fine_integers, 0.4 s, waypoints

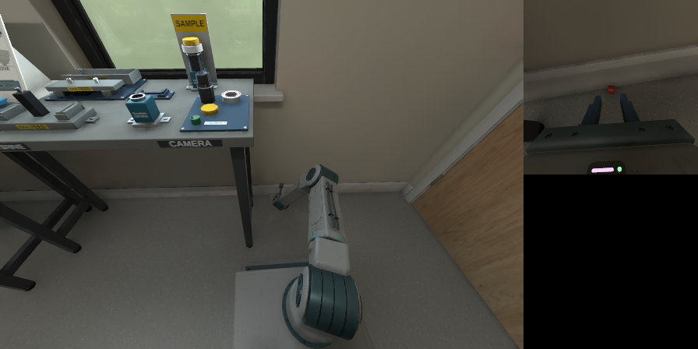R 704 -13 80, 72 -9 -68, -12 -99 0, 34. Base. Camera 3 145 1035, 69 -5 -73, -7 -100 0
70434,-1258,7959,28319,-1749,12245,3362,0,0,0

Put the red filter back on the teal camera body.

75203,-1772,2026,28084,-2253,12119,2862,1,0,-1
